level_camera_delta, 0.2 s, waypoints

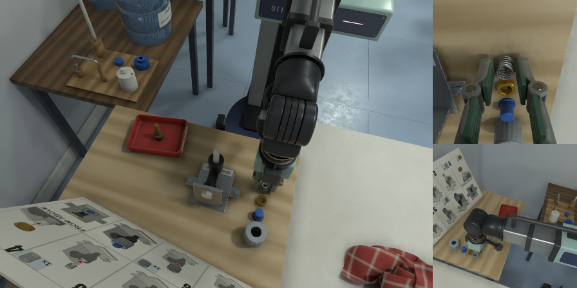R 119 592 275, 0 100 0, 96 0 -28, 24. Camera 617, 1 84 54, 100 -2 0

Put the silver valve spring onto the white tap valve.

R500481500500499500492
